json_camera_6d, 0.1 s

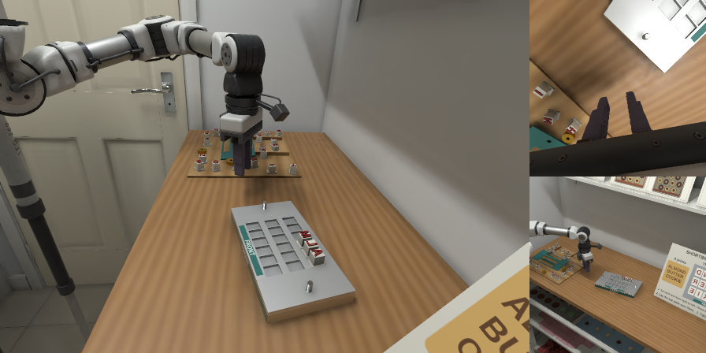R -48 -22 589, -4 89 46, -33 42 -85, 26. Base. Camera 329, 5 -89 -45
{"arm": {"position": [-0.048, -0.022, 0.589], "rotation": [0.945, 0.181, -0.274, -0.326, 0.421, -0.846], "gripper": 0.026}, "base": [0.000, 0.000, 0.000]}

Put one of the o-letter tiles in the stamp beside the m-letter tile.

{"arm": {"position": [-0.082, -0.044, 0.638], "rotation": [0.999, 0.042, 0.030, 0.008, 0.461, -0.887], "gripper": 0.026}, "base": [0.000, 0.000, 0.000]}
